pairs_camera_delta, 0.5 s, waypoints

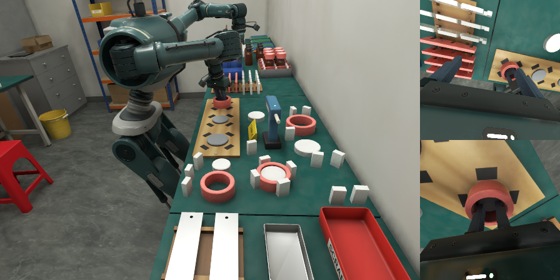R 59 -199 1210, 23 74 63, -75 -28 60, 22. L 148 -405 1214, 10 85 51, -10 52 -85, 110. Base. Camera 513, -8 -85 -52

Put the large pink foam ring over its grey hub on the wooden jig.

R: position x=+31 y=-41 z=-64 rotation rx=-0.2 ry=-2.4 rz=-1.6 | base forward=+0 left=+0 turn_left=+0.0
